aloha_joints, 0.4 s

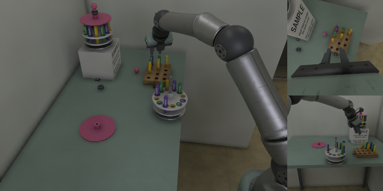R joints 36 37 -19 70 2 46 19, 493 -552 195, 18 -47 -87, -93 -37 0, 28. Torso joints 464. Base. Camera 378 486 767, 13 -77 -62, -99 -15 -2
[0.629, 0.644, -0.333, 1.224, 0.030, 0.803, 0.331, 0.26, 0.464, 0.000, 0.000, 0.000]

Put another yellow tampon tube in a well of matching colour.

[0.775, 0.864, -0.207, 0.984, 0.102, 0.786, 0.112, 0.26, 0.464, 0.000, 0.000, 0.000]
